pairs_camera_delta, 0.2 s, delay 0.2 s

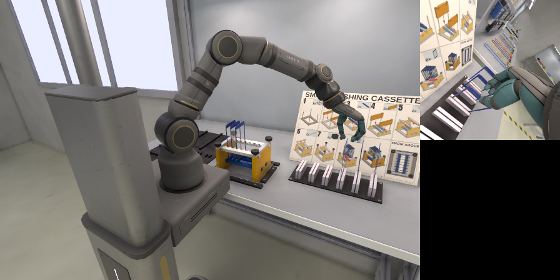R 445 -11 760, 8 91 40, 83 16 -54, 15, tips 13 26 104, 18 54 105, 3 54 105. Base. Camera 502, -8 -91 -40

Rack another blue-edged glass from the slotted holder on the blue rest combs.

position x=+1 y=+18 z=+7 thumb thumb_x=+0 thumb_y=+0 thumb_z=+0 index index_x=+0 index_y=+0 index_z=+0 middle middle_x=+0 middle_y=+0 middle_z=+0 | base forward=+0 left=+0 turn_left=+0.0
